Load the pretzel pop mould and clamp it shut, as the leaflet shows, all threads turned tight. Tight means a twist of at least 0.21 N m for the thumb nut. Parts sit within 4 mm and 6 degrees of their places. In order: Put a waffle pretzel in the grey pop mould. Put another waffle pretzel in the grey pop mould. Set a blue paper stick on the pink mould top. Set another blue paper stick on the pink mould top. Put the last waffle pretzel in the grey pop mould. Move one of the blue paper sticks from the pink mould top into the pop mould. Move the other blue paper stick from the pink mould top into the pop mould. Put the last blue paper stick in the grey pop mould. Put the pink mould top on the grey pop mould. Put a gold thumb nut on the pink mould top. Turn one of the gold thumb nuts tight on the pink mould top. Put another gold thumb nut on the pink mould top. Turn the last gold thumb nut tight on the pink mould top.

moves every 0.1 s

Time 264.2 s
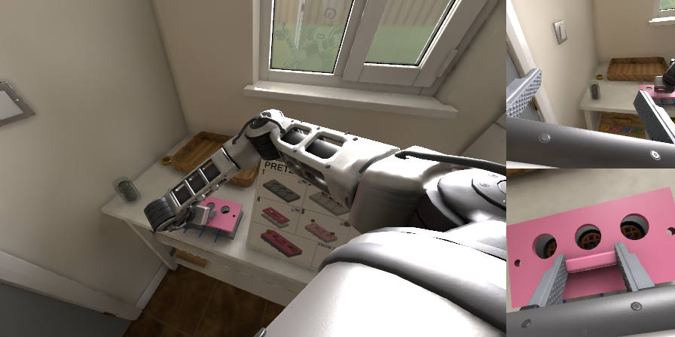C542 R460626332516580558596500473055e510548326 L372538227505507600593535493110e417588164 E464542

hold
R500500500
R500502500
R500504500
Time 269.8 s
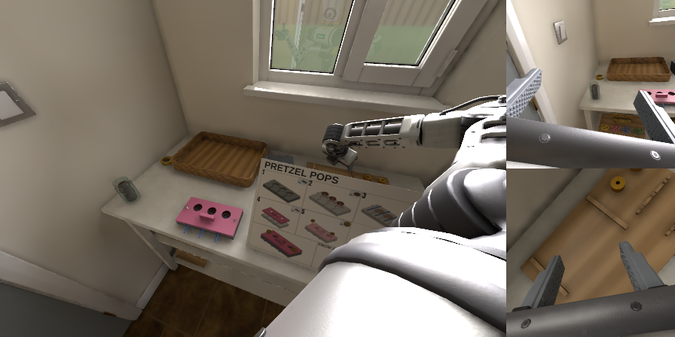C542 R594613379550579534556500417066e602535309 L372539227505507600593535493110e417588164 E464542

R553511498
R553511499
R553512500
R552513500
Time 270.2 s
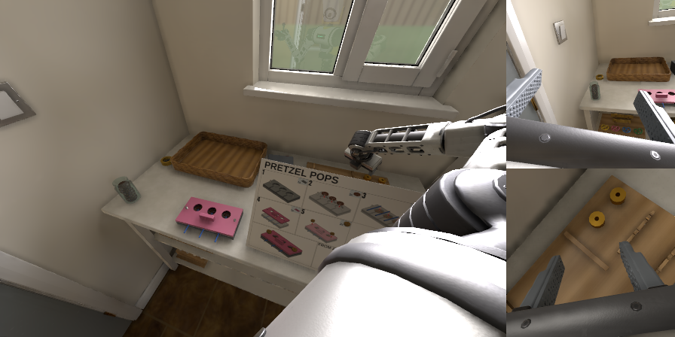C542 R617618379551579534555500417066e607535303 L372539227505507600593535493110e417588164 E464542

R551513501
R548513501
R543512502501499499500
R533511503
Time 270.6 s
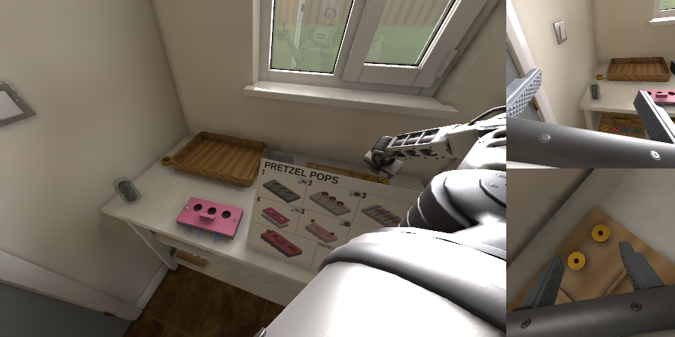C542 R637624380551579534556500417066e606535305 L372539227505507600593535493110e417588164 E464542

R523509502
R511505502
hold
hold
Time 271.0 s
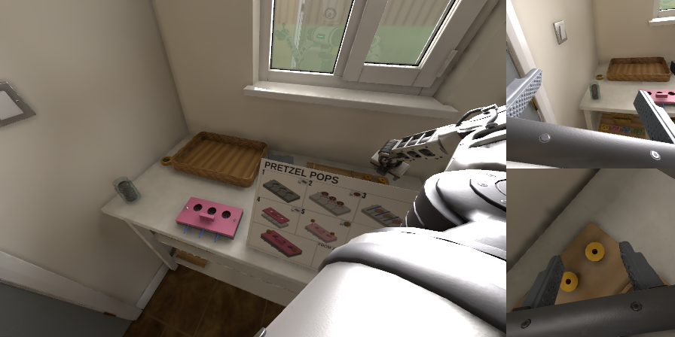C542 R644627381551579535556500417066e603536308 L372539227505507600593535493110e417588164 E464542

hold
R505508502500502499476
R510516505501503498500
R509520506502503497500
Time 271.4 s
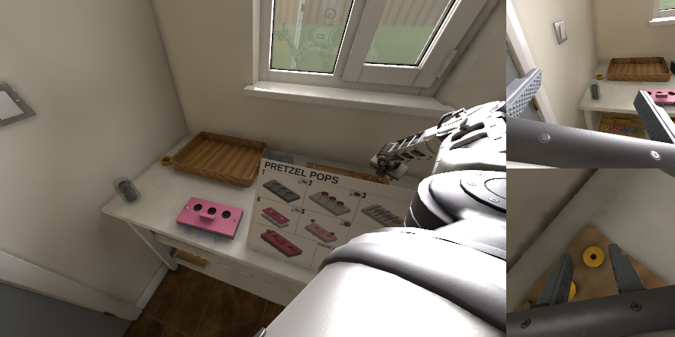C542 R646631382554577534553500416042e599538313 L372539227505507600593535493110e417588164 E464542

R507519504502503497500e482521516
R505516503501502498500e487522509
R504514501e490518505
R502511501e493515504
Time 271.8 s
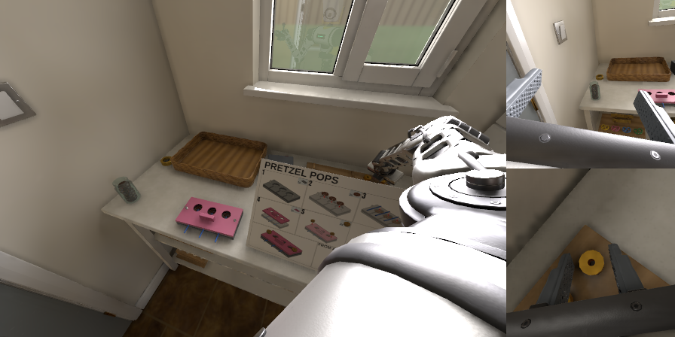C542 R648638383556576534551500414042e593547317 L372539227505507600593535493110e417588164 E464542

R500508501e496511501
R500504500
hold
R500500500
hold
R500500500500501500479
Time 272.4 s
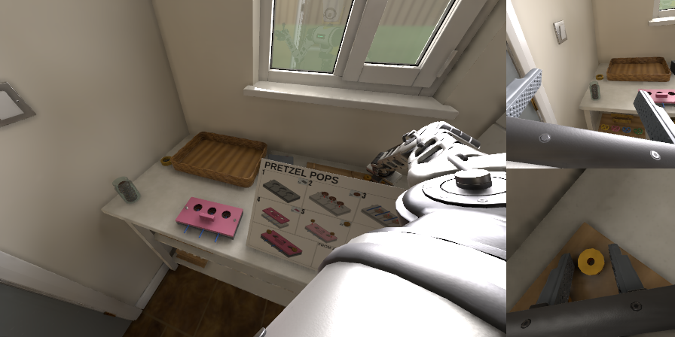C542 R648639383556576534552500414042e592550317 L372539227505507600593535493110e417588164 E464542

hold
R500500500500500500500
hold
hold
R500500500500500500491
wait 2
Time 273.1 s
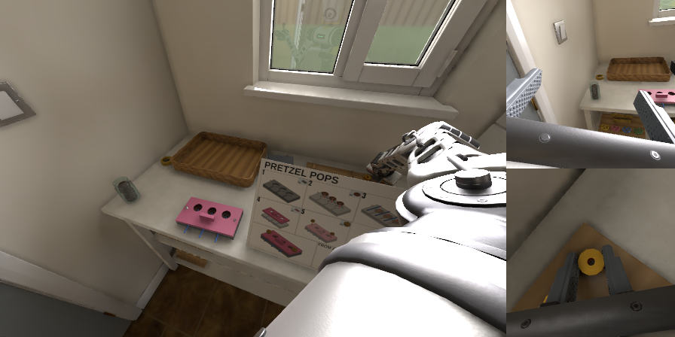C542 R648639383556576533551500414029e592550317 L372539227505507600593535493110e417588164 E464542

R500491500
R499480500
R492468501
R481464502
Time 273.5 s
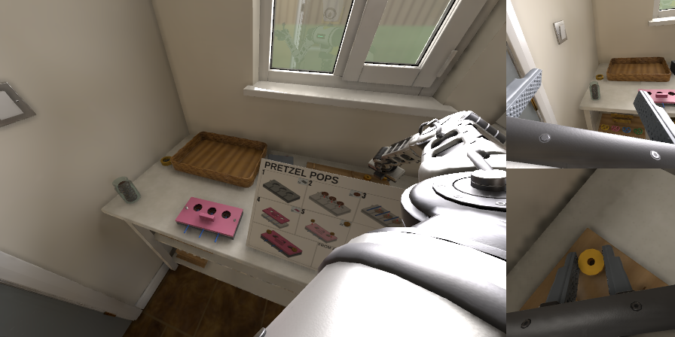C542 R647632383556576533551500414029e597542315 L372539227505507600593535493110e417588164 E464542

R468467503
R457474504
R450480506
R448484507
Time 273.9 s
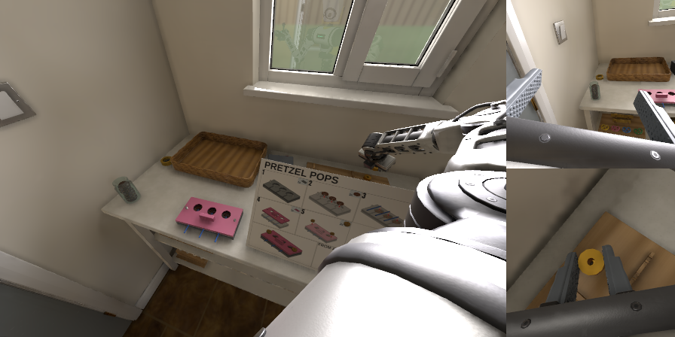C542 R630620385556575534551500414029e603535308 L372539227505507600593535493110e417588164 E464542

R448487506
R447489506500501501500
R447490506
R446490506
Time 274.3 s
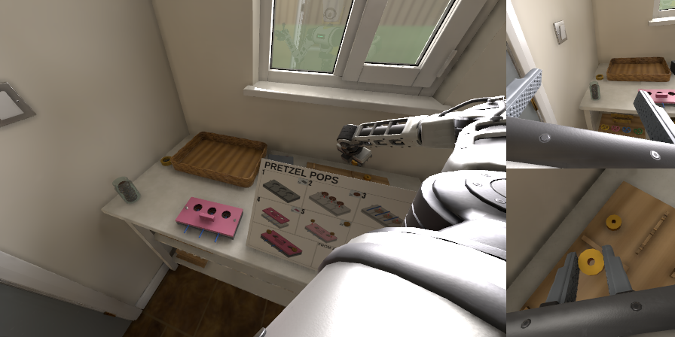C542 R607615387556576533550501414029e600536312 L372539227505507600593535493110e417588164 E464542

R446490505499500500500
R446491505
R446492504
R447492504500501500500
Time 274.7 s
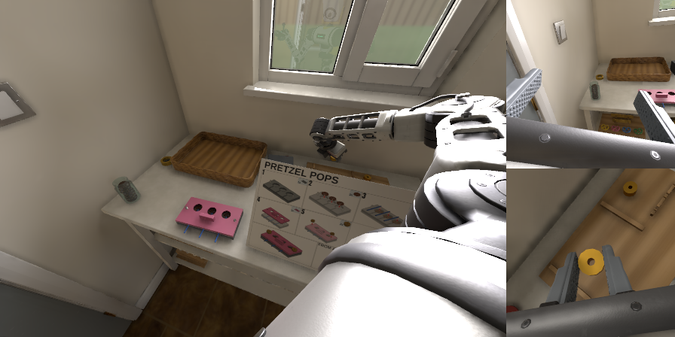C542 R584610389556576533550500414029e592537319 L372539227505507600593535493110e417588164 E464542

R447491503
R446492502
R446492500500500501500
R446493500
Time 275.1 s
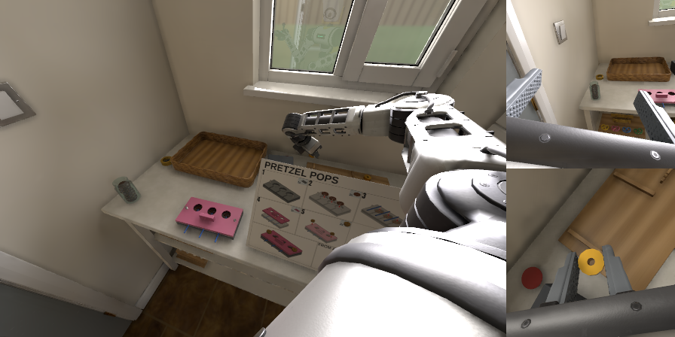C542 R561607389556576532549500413029e580539327 L372539227505507600593535493110e417588164 E464542

R446493499500495500500
R445494499500489500500e472499512
R445494498500485500500e473494511
R445495496500484500500
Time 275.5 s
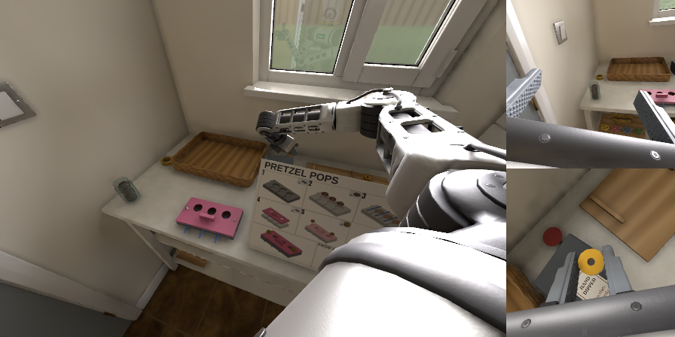C542 R537604389551576539561500420029e568538333 L372539227505507600593535493110e417588164 E464542

R445496494500484500500
R445497493500484500500
R445499490500484500500
R445500488500483500500
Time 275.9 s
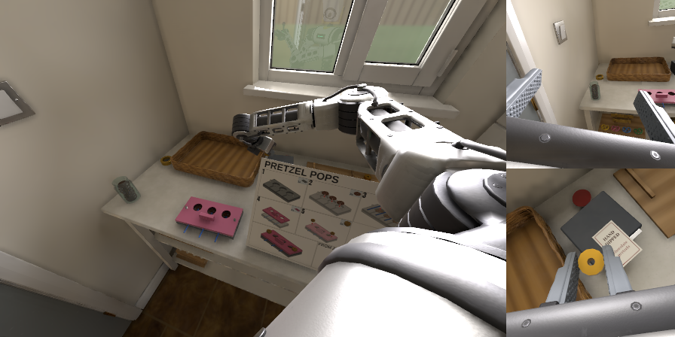C542 R514602385541576550578500437029e556538335 L372538227505507600593535493110e417588164 E464542

R446501486500483500500
R446503483500483500500
R447505480500483501500e469500501
R449507478500483500500e471502499
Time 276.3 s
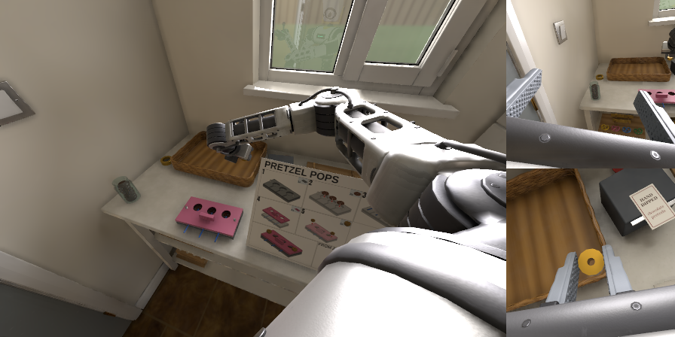C542 R490604378527576559591500459029e544539336 L372538227505507600593535493110e417588164 E464542

R451508476500484500500e471504498
R452511474500484500500
R453512472501483500500
R455514469500483501500
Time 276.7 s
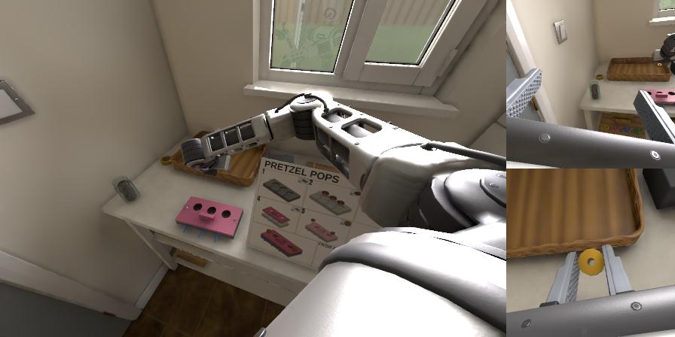C542 R470608367512576564598500482029e531542335 L372538227505507600593535493110e417588164 E464542

R458517467500483501500
R460519466500483500500
R463521464500484500500
R465521463500484500500e475511488
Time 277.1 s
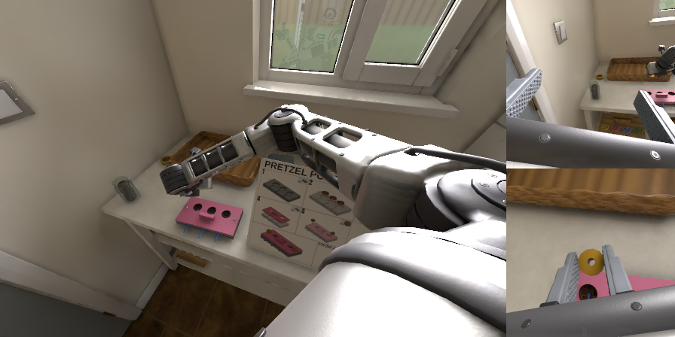C542 R452616352496576565600500507029e520547331 L372538227505507600593535493110e417588164 E464542

R469522464500485500500e478509488
R474521467500486500500
R481518474500490500500
R487513481500494501500
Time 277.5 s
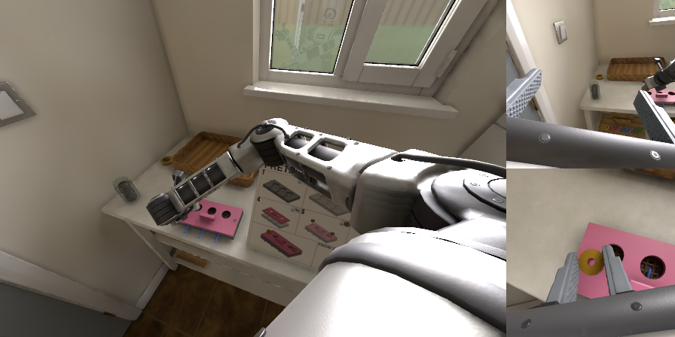C542 R441625338483575563597500526029e512553326 L372539227505507600593535493110e418588164 E464542

R494507490500497501500
hold
R500500500
hold
R500500501
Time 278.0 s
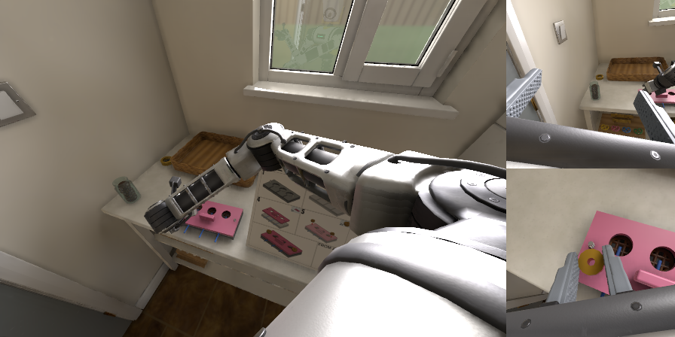C542 R439627336481575563596500529029e510554325 L372539227505507600593535493110e417588164 E464542

R498501507
R496503513
R495504515
R496504514
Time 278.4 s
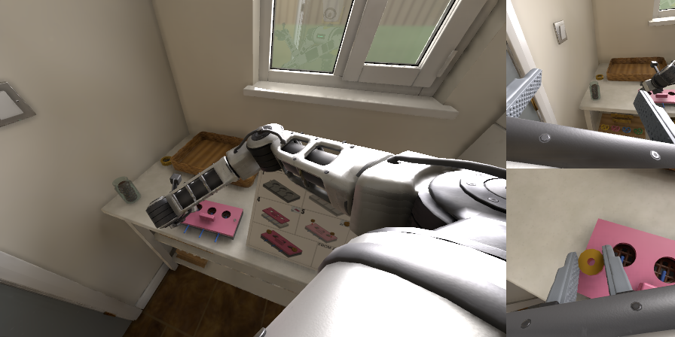C542 R438628340481575563596500529029e510554324 L372539227505507600593535493110e417588164 E464542

R497504510
R498505506
R499504502
R500503501
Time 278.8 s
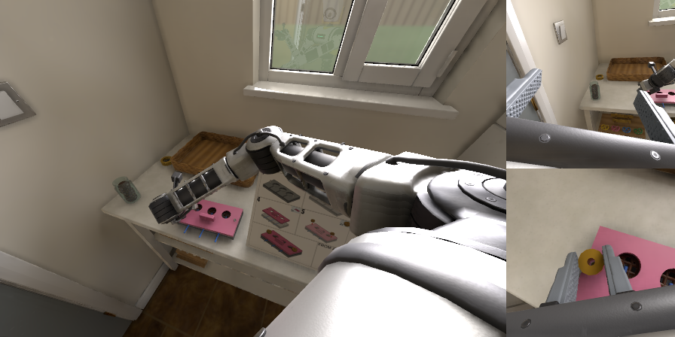C542 R437630343481575563596500529029e510556324 L372539227505507600593535493110e417588164 E464542

R500503500
R500503500
R500503500
R500504500
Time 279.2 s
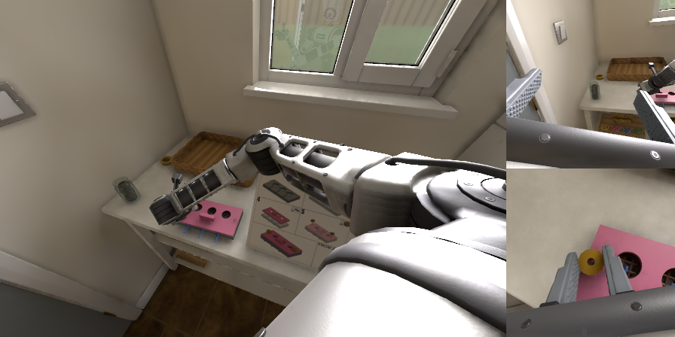C542 R437631343481575563596500529028e510556323 L372539227505507600593535493110e417588164 E464542

hold
hold
R500501500500500500514
hold
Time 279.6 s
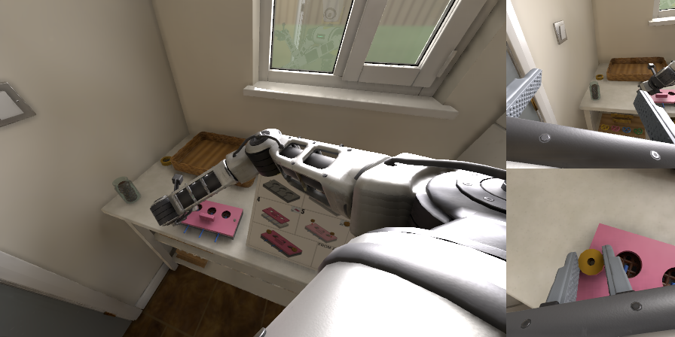C542 R437632343481575563596500529030e510557323 L372539227505507600593535493110e417588164 E464542

hold
hold
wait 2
R500500500492501498500
R500500499484501496500
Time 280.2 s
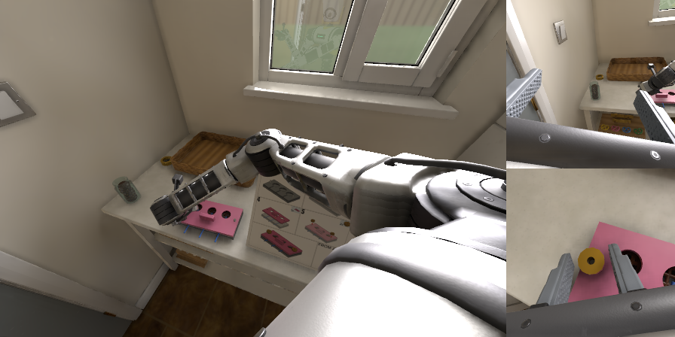C542 R437633343482578560596500528042e510556323 L372539227505507600593535493110e417588164 E464542

R500499499481501495500
R501500498481501495500
R500500498482502496500
R500500498482502495500
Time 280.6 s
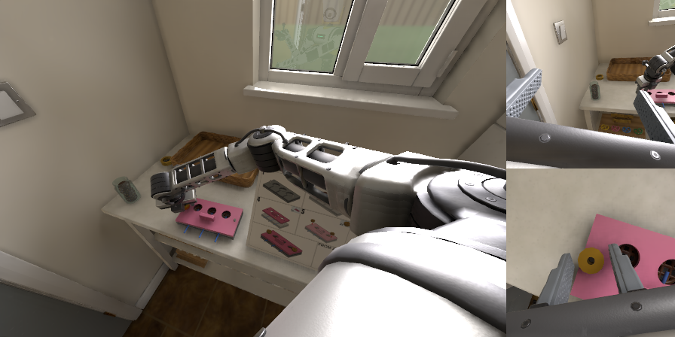C542 R437632342489593536597501526042e510555324 L372539227505507600593535493110e417588164 E464542

R500500498481501495500
R501500498481501495500
R502501499482502495500
R500501498483498495500
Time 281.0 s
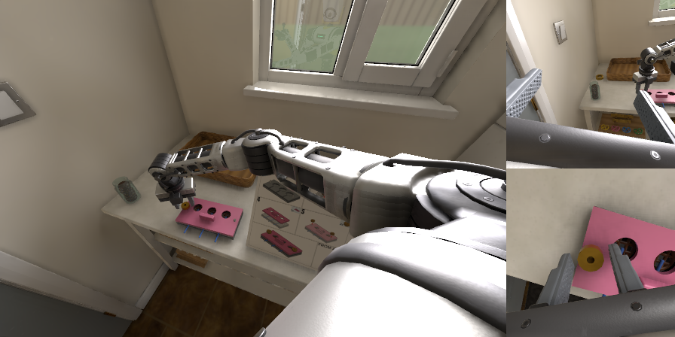C542 R438632342497599510597500523042e506556321 L372539227505507600593535493110e417588164 E464542

R500500498489478496500
R500500499496457498500
R501500501500447500500
R500499501501445501500
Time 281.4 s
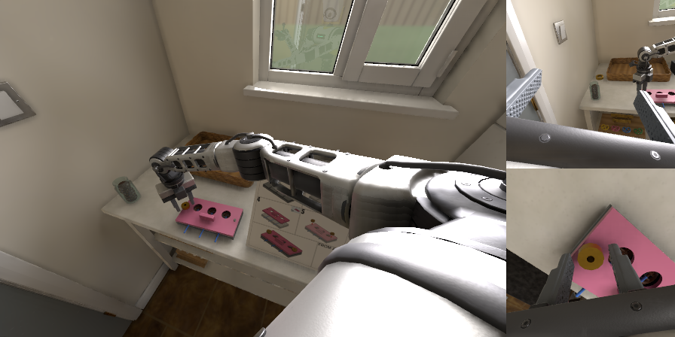C542 R438633341500600499573500568042e503556319 L372539227505507600593535493110e417588164 E464542

R500499501500444500500
R500500500500444500500
R500501500500445500500
R500500500500445500500
